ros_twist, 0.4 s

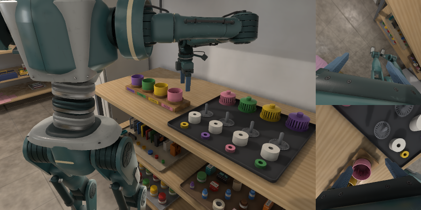R 374 -345 131, 0 -1 -100, -96 -28 0, 94. L 302 285 257, 0 0 -100, 0 -100 0, 110. Base. Camera -576 -379 502, 88 16 -45, 16 -99 -2

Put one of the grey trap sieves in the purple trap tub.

right_twist: {linear: {x: -0.095, y: -0.197, z: -0.069}, angular: {x: 0.02, y: 0.01, z: 0.00}}
right_gripper: {position: 0.036}
left_twist: {linear: {x: 0.000, y: 0.000, z: 0.000}, angular: {x: 0.00, y: 0.00, z: 0.00}}
left_gripper: {position: 0.110}
cmd_vel: {linear: {x: 0.000, y: 0.000}, angular: {z: 0.000}}
